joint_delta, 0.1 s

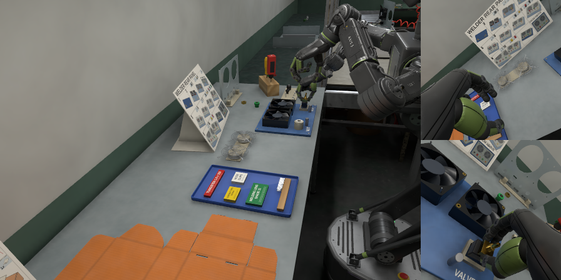R joints 100 60 -119 133 33 -66 89, 435 -214 70, 10 -3 -99, 99 2 10, 18, tips 15 29 124, 24 61 125, 6 62 125, -10 43 56, -22 41 51. L joints 94 64 -50 123 84 -105 53, 400 267 331, -1 -1 -100, -100 0 1, 38, tips 14 -20 125, 24 -73 126, 6 -73 125, -10 -40 66, -21 -39 59. Torso joints 423. Base. Camera 322 1394 690, 33 -82 -47, -94 -34 -7

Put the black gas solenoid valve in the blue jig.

R484495495511454477520485t505533486i497483493m499483492r500500500l500500500 Lt500500500i500500500r500500500l500500500 B500500500
